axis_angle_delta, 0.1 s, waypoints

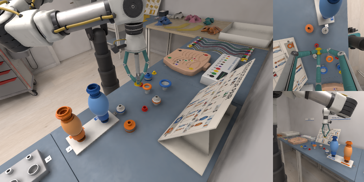R 525 -165 196, 1 0 -100, -75 67 0, 10, tips 0 -11 199, 11 6 199, -9 5 199. Base. Camera 844 -484 540, -54 52 -67, 73 68 -6

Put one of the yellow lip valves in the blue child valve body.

position: -3.8 -7.7 4.2; rotation: -0.51 0.86 -0.07 0.2; gripper: 0.0; thumb: 0.0 1.0 -0.3; index: -1.4 -0.9 -0.6; middle: 1.3 -0.8 -0.6
base: 0.0 0.0 0.0
